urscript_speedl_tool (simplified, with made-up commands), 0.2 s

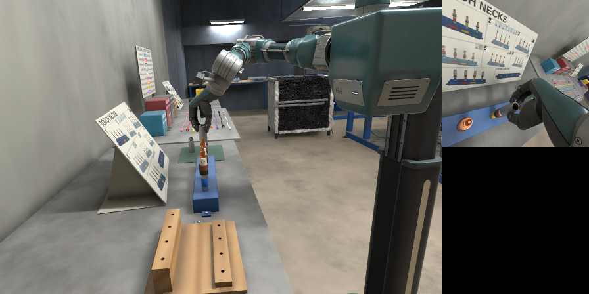R -73 192 874, 0 100 3, -78 -2 62, 16, tips 15 29 124, 23 61 125, 5 59 125, -10 43 56, -22 42 51. Base. Camera 1180, -2 29 96, 100 5 0

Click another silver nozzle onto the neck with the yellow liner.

speedl(in_tool([-0.001, 0.001, 0.006, 0.00, 0.00, 0.00]), a=5)
rq_move(251)
set_thumb([0.001, 0.009, -0.004])
set_index([0.000, 0.000, 0.000])
set_middle([0.000, -0.004, -0.005])
set_ring([0.000, 0.000, 0.000])
set_little([0.000, 0.000, 0.000])
set_base([0.000, 0.000, 0.00])
